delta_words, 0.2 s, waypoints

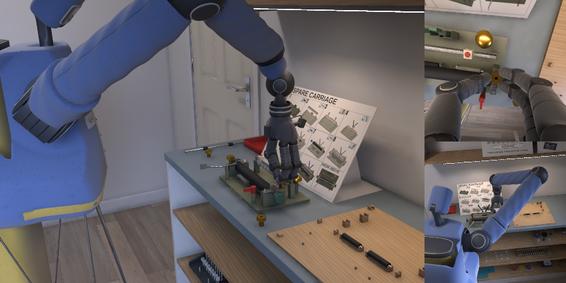R 171 501 1244, 0 100 1, 43 0 -90, 13, tips 0 -19 176, 15 17 177, -15 16 177. Base. Camera 597, -1 30 95, 100 5 0

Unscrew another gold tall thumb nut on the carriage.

R left 1 down 1 ccw 26 close 13t500502499i500500500m500500500 B500500500
